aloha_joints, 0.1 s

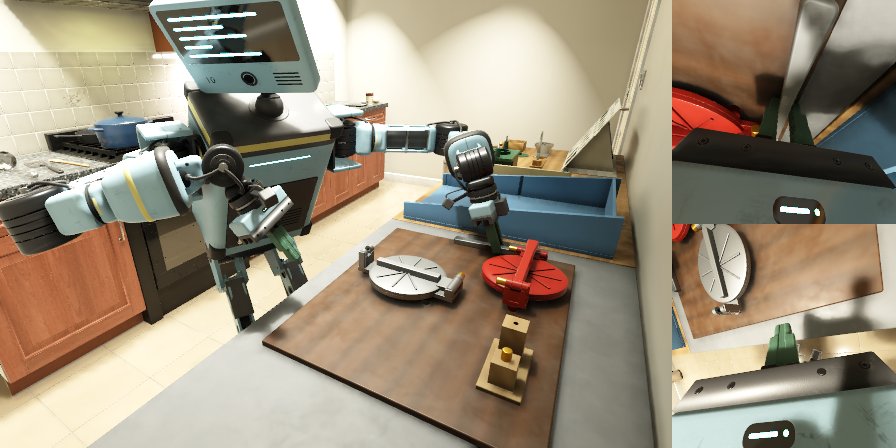R joints 116 52 -73 126 89 -72 -124, 460 -123 114, 25 45 -86, 38 -86 -34, 0. L joints 116 62 -87 106 -112 82 69, 566 373 27, 34 14 -93, -40 92 0, 16. Torso joints 362. Base. Camera 1063 -402 452, -78 49 -39, 54 84 -3
[2.027, 1.091, -1.515, 1.852, -1.953, 1.427, 1.197, 0.14, 2.026, 0.907, -1.281, 2.203, 1.546, -1.264, -2.171, 0.00, 0.362, 0.000, 0.000, 0.000]

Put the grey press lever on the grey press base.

[2.036, 1.091, -1.508, 1.853, -1.944, 1.439, 1.193, 0.00, 2.026, 0.908, -1.281, 2.204, 1.546, -1.264, -2.171, 0.00, 0.362, 0.000, 0.000, 0.000]
